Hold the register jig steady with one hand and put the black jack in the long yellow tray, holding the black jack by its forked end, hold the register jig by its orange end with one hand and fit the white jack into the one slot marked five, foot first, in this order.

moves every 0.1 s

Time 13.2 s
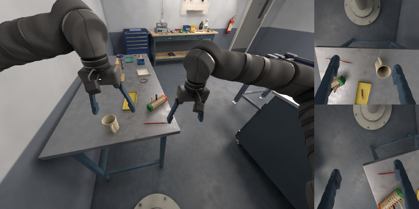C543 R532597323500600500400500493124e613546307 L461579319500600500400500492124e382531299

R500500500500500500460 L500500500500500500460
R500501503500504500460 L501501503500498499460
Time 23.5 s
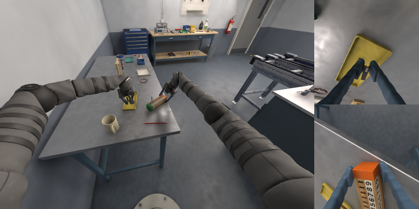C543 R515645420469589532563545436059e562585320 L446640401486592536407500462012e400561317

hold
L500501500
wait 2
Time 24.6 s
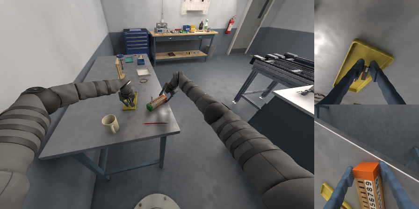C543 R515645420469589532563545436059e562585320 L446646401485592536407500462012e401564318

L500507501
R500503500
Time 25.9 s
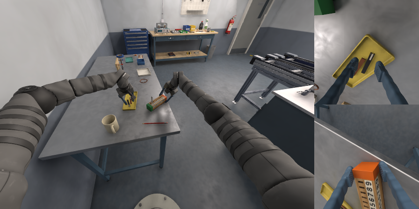C543 R515645420469589532562545436059e562585320 L448637401496595531418515444040e399563317

L514484500496483483500
L515485500496483483500
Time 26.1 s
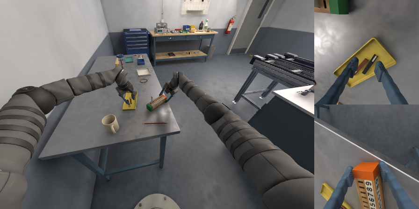C543 R515645420469589532562545436059e562585320 L451634401503596529426522436040e398563316

L517486500496483484500
L518487500497483484500
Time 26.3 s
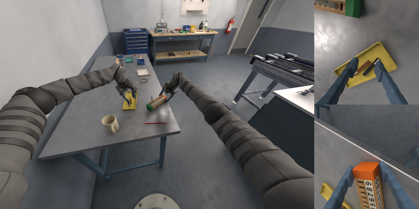C543 R515645420469589532562545436059e562585320 L453632401509596527436527428040e398564316

L518488501497483484500
L519489501497483483500
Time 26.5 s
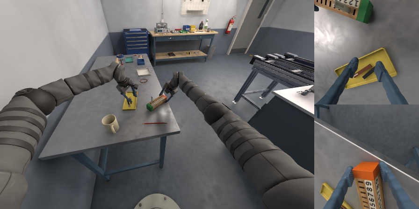C543 R515645420469589532562545436059e562585320 L457629401516595527447531421040e398565316

L519489501497483483500
L520490500497483483500
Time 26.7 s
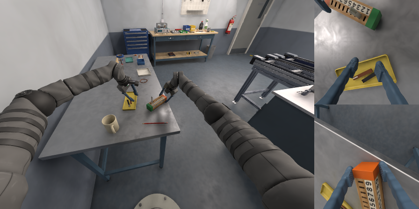C543 R515645420469589532562545436059e562585320 L460627401523594527459534415040e397566315

L520490501497483483500
L521491501497484483500
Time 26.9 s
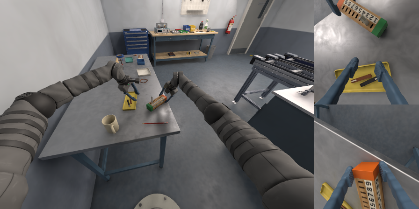C543 R515645420469589532562545436059e562585320 L464626401529592528472536411040e397568315

L520491501497484484500
L520492501497483484500
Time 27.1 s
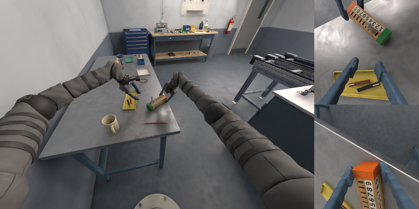C543 R515645420469589532563545436059e562585320 L467624401535589529484536408040e396570314

L521492501497483483500e497519495
L521493501497483483500e498521495
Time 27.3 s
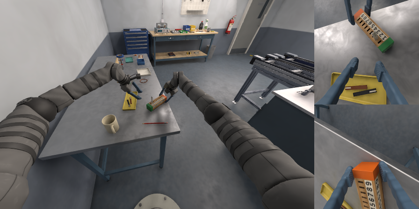C543 R515645420469589532562545436059e562585320 L471623401541586532498535407040e396573314

L521493501497483483500
L521494501497483483500
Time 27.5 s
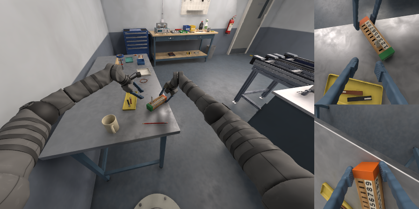C543 R515645420469589532563545436059e562585320 L475621402546582534511533406040e395577313

L521495502497483483500
L521495502497483483500
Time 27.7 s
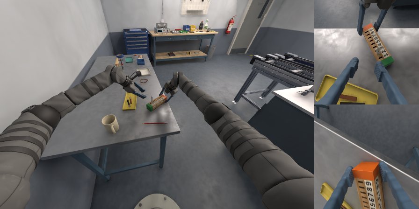C543 R515645420469589532563545436059e562585320 L478620402550578538524529408040e395580312

L522495501497483483500
L522496501497483484500
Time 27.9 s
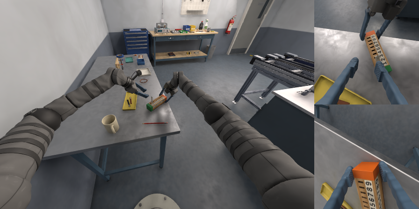C543 R515645420469589532563545436059e562585320 L482619402553573542537524410040e395583311

L522497501497483484500
L521499502497483483500
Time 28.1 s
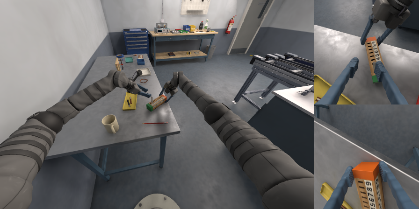C543 R515645420469589532563545436059e562585320 L486619402556569546548518414040e396587310

L520501502497483483500
L519504502497484484500
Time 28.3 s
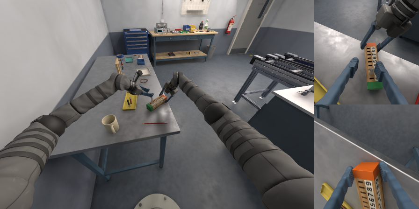C543 R515645420469589532563545436059e562585320 L490619403557564551558511420040e397591309

L515505501497486486500
L509506501498490490500
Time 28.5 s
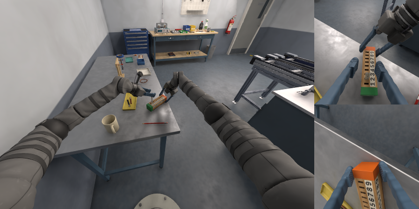C543 R515645420469589532563545436059e562585320 L493620403558560555566504425040e398595308

L504504501499494494500
hold
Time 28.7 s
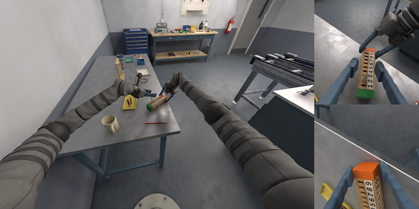C543 R515645420469589532563545436059e562585320 L494621403558558557570500428040e399598307

hold
hold
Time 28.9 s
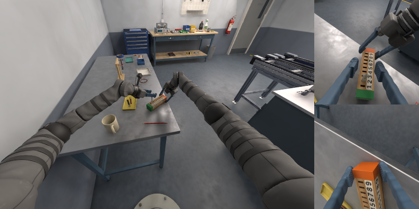C543 R515645420469589532563545436059e562585320 L494621403558558557570500429040e399598307

hold
hold
hold
L500501501
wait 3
L500505500500500500488
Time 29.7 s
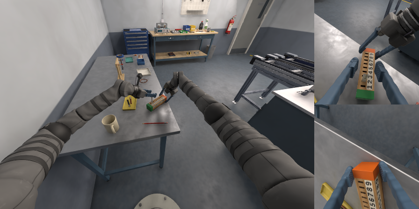C543 R515645420469589532563545436059e562585320 L494621403558558557570500429040e399598307

L500510500
L500518500
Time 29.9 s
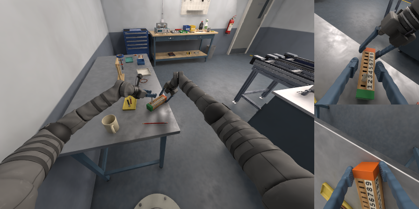C543 R515645420469589532563545436059e562585320 L494622403558558557570500429039e399599306

L500522500
L500522500
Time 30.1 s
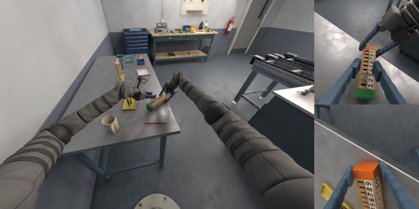C543 R515645420469589532563545436059e562585320 L494626403558558557570500429028e399601305

L499518500
hold
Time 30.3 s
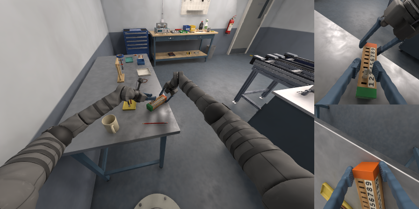C543 R515645420469589532563545436059e562585320 L494629403558558557570500429028e400602305

L500504500
hold
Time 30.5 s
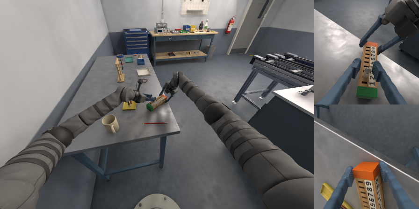C543 R515645420469589532563545436059e562585320 L494630403558558557570500429028e400603304

L500501500500500500472
hold
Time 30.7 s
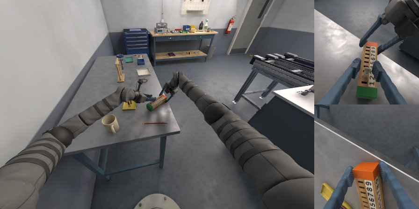C543 R515645420469589532563545436059e562585320 L494630403558558557570500429028e400603304

hold
hold
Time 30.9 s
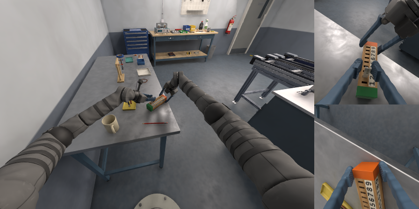C543 R515645420469589532562545436059e562585320 L494630403559558557570500429011e400603304

hold
hold
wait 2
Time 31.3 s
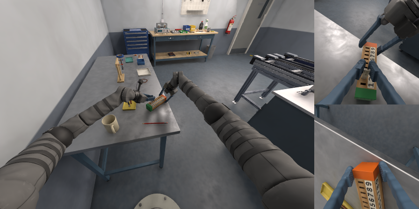C543 R514645420469589532562545436058e562585320 L494630403559557557570500429006e400603304

L499500500500500500517
hold
hold
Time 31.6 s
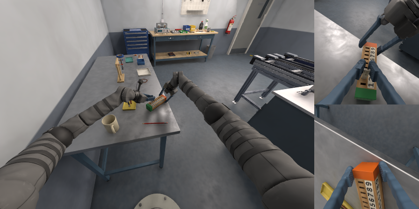C543 R514645420469589532562545436058e562585320 L494630403559557557570500429006e400603304

hold
hold
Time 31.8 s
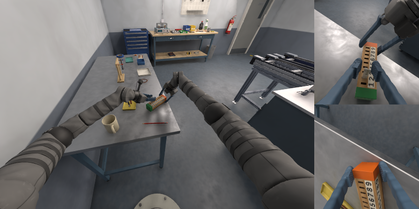C543 R514645420469589532562545436058e562585320 L494630403559557557570500429023e400603304

hold
L499500500
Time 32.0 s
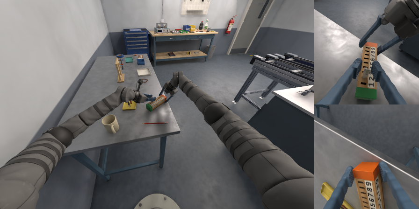C543 R514645420469589532562545436058e562585320 L494630403559557557570500429023e400603304

L497498498
L495497496
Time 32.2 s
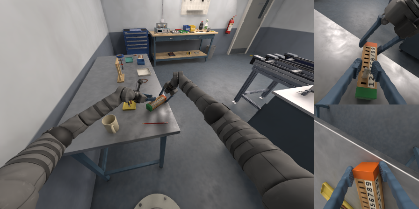C543 R514645420468589532562545436058e562585320 L494630403559557557570500429023e399603304

L494497495
L496498497
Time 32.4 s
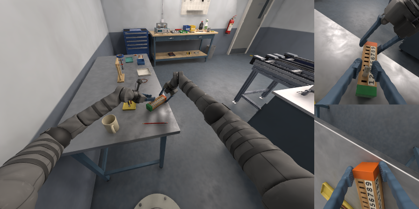C543 R514645420468589532562545436058e562585320 L492630402558557557570500429023e398603304

L498498498
hold
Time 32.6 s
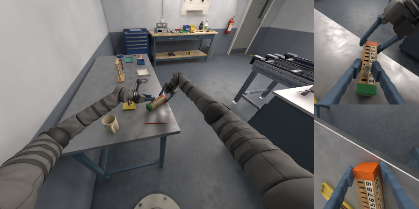C543 R514645420468589532562545436058e562585320 L492629401559557557570500429023e398603303

hold
hold
hold
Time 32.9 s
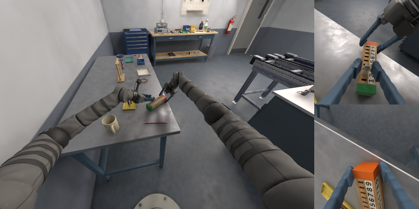C543 R514645420468589532562545436058e562585320 L492629401559557557570500429023e397602303

L499500501500500500477
hold
hold
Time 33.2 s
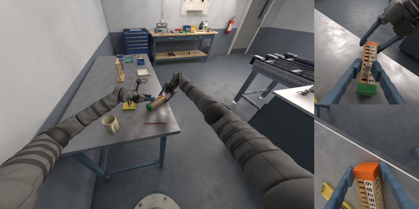C543 R514645420468589532562545436058e562585320 L492629401559557557570500429021e397602303

hold
hold
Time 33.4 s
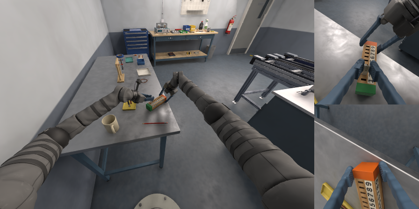C543 R514645420469589532562545436059e562585320 L492629401559557557570500429012e397602303

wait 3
L499494500
L499488500
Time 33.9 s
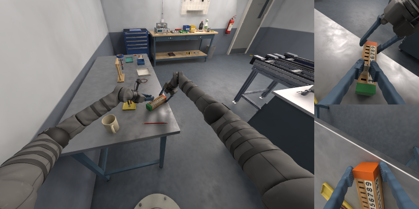C543 R514645420468589532562545436059e562585320 L492629401559558557570500429012e397602303

L499478500
L499471500
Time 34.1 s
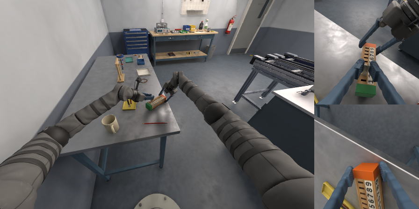C543 R514645420468589532562546436059e562585320 L492626401559558557570500428012e397601304

L498468500
L498470500
